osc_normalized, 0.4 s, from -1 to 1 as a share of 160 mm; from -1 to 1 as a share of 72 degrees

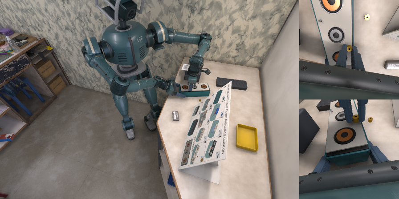R 330 267 17, 35 80 -48, 92 -40 0, 80. L 372 293 74, 0 -1 -100, 77 -63 0, 12. Base. Camera 987 -227 830, -63 23 -74, 40 91 -6

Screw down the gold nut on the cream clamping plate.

[0.000, 0.000, 0.000, 0.000, 0.000, 0.000, -0.27, -0.003, 0.002, 0.000, 0.003, -0.004, -0.713, 0.85, 0.000, 0.000, 0.000]
